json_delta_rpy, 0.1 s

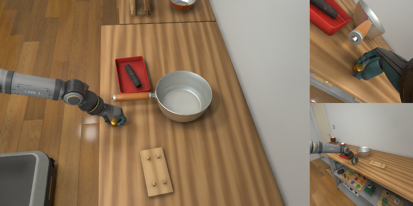R 676 -56 16, 0 0 -100, 100 -9 0, 23, tips 13 19 105, 20 54 106, 6 55 106. Base. Camera 731 -594 868, 9 58 -81, 99 -11 4

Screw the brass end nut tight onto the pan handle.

{"arm": {"grip": 0.06, "thumb": {"thumb_x": 0.8, "thumb_y": 5.5, "thumb_z": -2.1}, "index": {"index_x": -0.5, "index_y": -2.9, "index_z": -1.2}, "middle": {"middle_x": -1.0, "middle_y": -2.4, "middle_z": -0.9}}}
